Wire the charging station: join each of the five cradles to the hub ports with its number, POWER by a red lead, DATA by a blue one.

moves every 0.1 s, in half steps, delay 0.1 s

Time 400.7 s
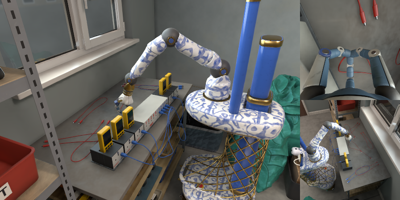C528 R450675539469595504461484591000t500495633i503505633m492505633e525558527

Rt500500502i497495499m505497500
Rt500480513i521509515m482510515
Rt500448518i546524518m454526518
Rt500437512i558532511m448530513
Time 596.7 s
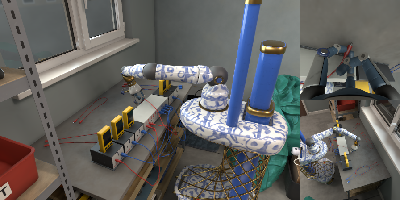C528 R478679582533594498553483583013t500488643i482490595m494509646e500599517

Rt500524486m504485495
Rt500520487m510477489
Rt500515489
Rt500508493
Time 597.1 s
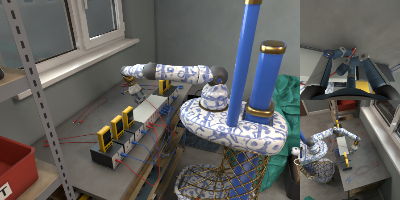C528 R478679582533594498553483583012t500498639i482490595m488514649e500599517

hold
hold
hold
Rt500490506
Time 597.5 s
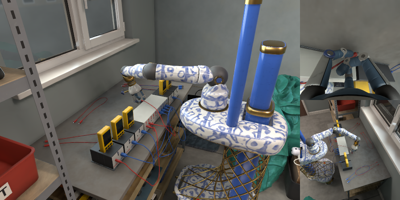C528 R478679582533594498553483583010t500505632i482490595m489494644e500599517

Rt500481510m511491492
Rt500488509m504506500
Rt500485504m504514502
Rt500485504m505514502
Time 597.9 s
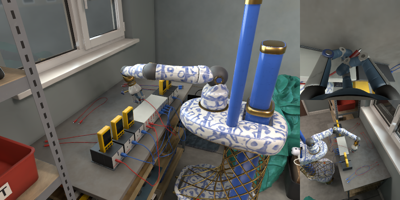C528 R478679582533594498553483583009t500497636i482490595m490490643e500599517

Rt500485504m506512501
Rt500483504m507506499
Rt500483502
Rt500483502
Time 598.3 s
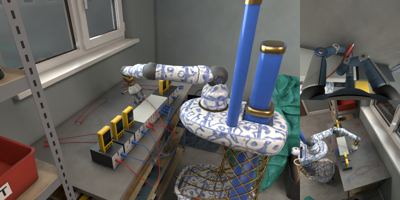C528 R478679582533594498553483583017t500476641i482490595m496502644e500599517

Rt500487501
hold
hold
hold
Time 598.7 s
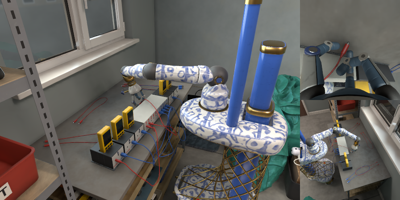C528 R478679582533594498553483583026t500463642i482490595m496502644e500599517

R498498501
hold
R498498501
hold
hold
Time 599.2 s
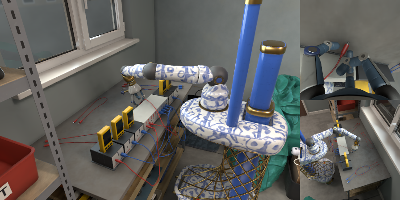C528 R478679582533594498553483583026t500463642i482490595m496502644e500599517

hold
Rt500506499
Rt500519500
Rt500517501
Rt500517500
Rt500516498
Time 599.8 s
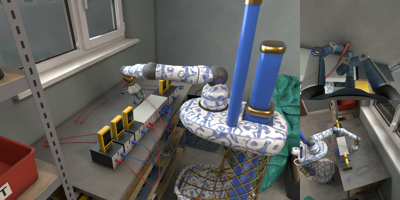C528 R478679582533594498553483583015t500479642i482490595m496502644e500599517

Rt500521493
Rt500524487m501497499
Rt500524486m502491498
Rt500520487m504483494
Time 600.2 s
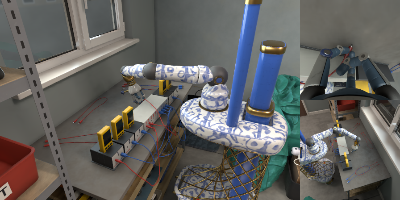C528 R478679582533594498553483583005t500499637i482490595m494508646e500599517

Rt500502498m503490496
Rt500494503m503491496
Rt500491505m503492497
Rt500490504
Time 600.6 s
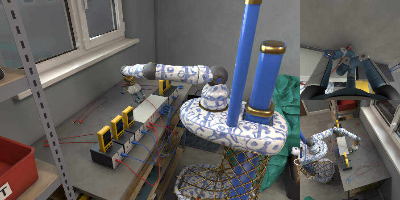C528 R478679582533594498553483583006t500498638i482490595m494508646e500599517

Rt500487501
Rt500487501
Rt500487500
Rt500487500
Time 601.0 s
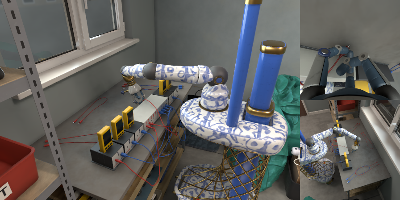C528 R478679582533594498553483583012t500483640i482490595m496503645e500599517

Rt500485501
Rt500484501
Rt500490501
hold
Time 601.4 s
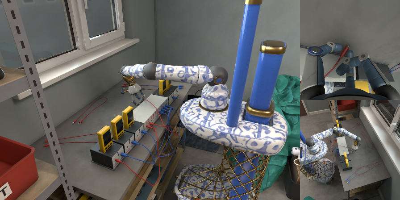C528 R478679582533594498553483583024t500465641i482490595m496502644e500599517

hold
hold
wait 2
R507498499
R515500495
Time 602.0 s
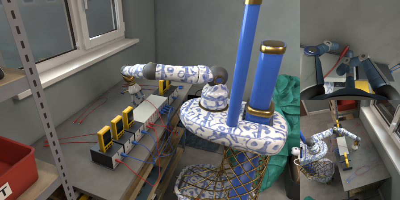C528 R479679582533594498553483583026t500463642i482490595m496502644e500599517

R512500495
hold
hold
hold
R504500499
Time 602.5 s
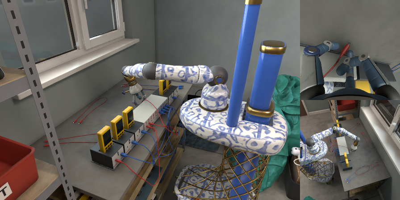C528 R480679582533594498553483583026t500463642i482490595m496502644e500598516

R506500498
hold
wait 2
R502500499
hold
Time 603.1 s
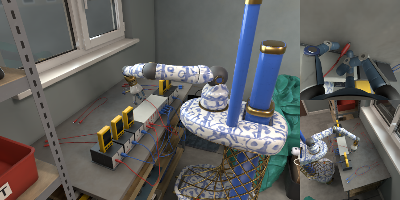C528 R481679581533594498553483583026t500463642i482490595m496502644e500598515

R502500499
hold
hold
R500498500
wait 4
R498498501
hold
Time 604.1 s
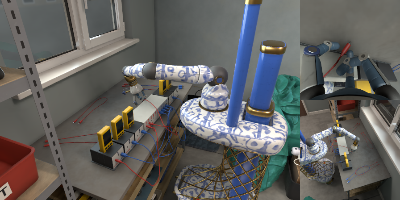C528 R481679581533594498553483583026t500463642i482490595m496502644e500598515

hold
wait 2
Rt500506499
Rt500519500
Rt500517502
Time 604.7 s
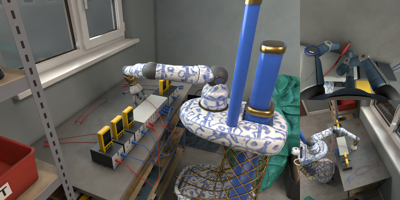C528 R481679581533594498553483583021t500470641i482490595m496502644e500598515

Rt500517500
Rt500519496
Rt500523491m500498499
Rt500525487m501493497
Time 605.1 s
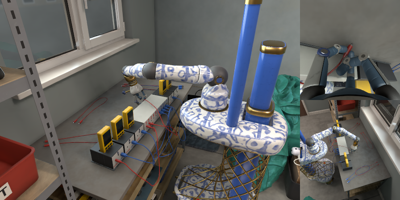C528 R481679581533594498553483583013t500489642i482490595m494509647e500598515

Rt500524485m505485493
Rm510477489
Rt500516489
Rt500511492
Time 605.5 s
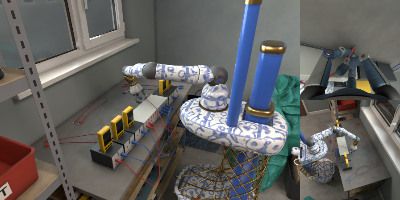C528 R481679581533594498553483583012t500496640i482490595m491515648e500598515

hold
R500496500
R500478500
R500460500
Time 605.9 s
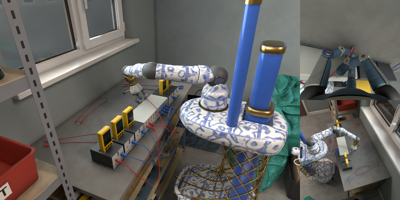C528 R481677581533594498553483583012t500494641i482490595m492513647e500597515

R500448500e502478493
R500444500
R500452500
R500466500
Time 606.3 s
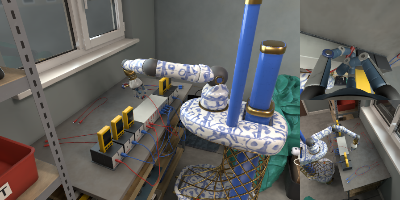C528 R481666581533594498553483583012t500494641i482490595m492513647e501591513

R498482501
hold
hold
hold
